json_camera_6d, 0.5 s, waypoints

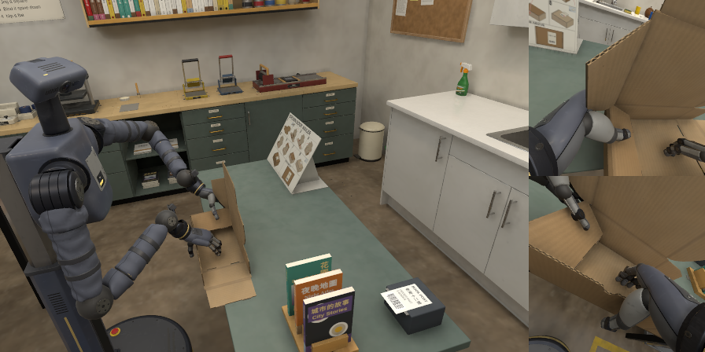R -226 284 1293, 2 82 57, 96 -17 22, 77, tips 15 1 125, 21 93 125, 4 92 125, -12 94 122, -28 94 107. L -171 160 1410, 32 89 -32, -89 17 -42, 55, tips 19 -21 127, 21 -88 128, 4 -94 126, -13 -99 121, -28 -99 105. Base. Camera 1664, -6 -88 -47
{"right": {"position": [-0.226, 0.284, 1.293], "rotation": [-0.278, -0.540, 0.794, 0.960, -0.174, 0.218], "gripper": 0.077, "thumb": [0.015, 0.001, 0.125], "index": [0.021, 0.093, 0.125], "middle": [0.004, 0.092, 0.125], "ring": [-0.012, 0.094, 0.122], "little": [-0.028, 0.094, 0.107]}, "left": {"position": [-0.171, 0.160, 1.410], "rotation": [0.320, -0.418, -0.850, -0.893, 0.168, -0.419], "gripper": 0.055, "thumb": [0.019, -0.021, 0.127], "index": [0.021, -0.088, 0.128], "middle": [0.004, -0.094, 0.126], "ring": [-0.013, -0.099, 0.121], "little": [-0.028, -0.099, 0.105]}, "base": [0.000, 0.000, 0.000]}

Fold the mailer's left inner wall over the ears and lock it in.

{"right": {"position": [-0.229, 0.298, 1.298], "rotation": [-0.273, -0.540, 0.796, 0.962, -0.128, 0.242], "gripper": 0.075, "thumb": [0.014, 0.001, 0.125], "index": [0.021, 0.093, 0.125], "middle": [0.004, 0.089, 0.127], "ring": [-0.012, 0.094, 0.122], "little": [-0.028, 0.095, 0.107]}, "left": {"position": [-0.175, 0.162, 1.410], "rotation": [0.332, -0.420, -0.844, -0.887, 0.165, -0.431], "gripper": 0.028, "thumb": [0.016, -0.027, 0.123], "index": [0.021, -0.071, 0.125], "middle": [0.004, -0.075, 0.125], "ring": [-0.013, -0.072, 0.121], "little": [-0.028, -0.075, 0.109]}, "base": [0.000, 0.000, 0.000]}
